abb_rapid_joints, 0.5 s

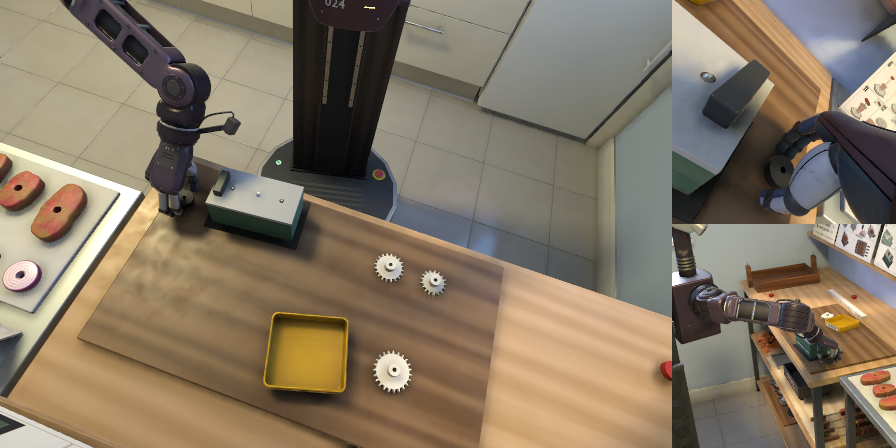R joints 96 66 -124 125 -146 63 -85, 452 -256 25, 0 0 -100, 96 -26 0, 41, tips 12 13 104, 20 65 105, 5 66 105, -9 34 49, -19 34 45. Torso joints 609. Base. Camera 818 -13 665, -48 4 -88, -8 99 9
MoveAbsJ [95.8,65.7,-123.8,124.8,-146.3,63.1,-84.7], vmax, fine, tool0;
g_MoveTo 40.6;
Set_thumb [12.3,12.7,104.5];
Set_index [20.4,65.5,105.1];
Set_middle [5.2,66.3,105.4];
Set_ring [-8.6,33.8,49.3];
Set_little [-18.6,34.1,44.6];
Set_torso [608.8];
Set_base [0.0,0.0,0.0];

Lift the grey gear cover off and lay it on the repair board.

MoveAbsJ [97.9,66.5,-123.1,125.9,-143.8,64.2,-86.5], vmax, fine, tool0;
g_MoveTo 41.5;
Set_thumb [12.3,12.4,104.4];
Set_index [20.3,66.3,105.0];
Set_middle [5.2,67.2,105.4];
Set_ring [-8.6,34.5,53.3];
Set_little [-17.5,33.1,49.9];
Set_base [-0.1,0.1,0.0];
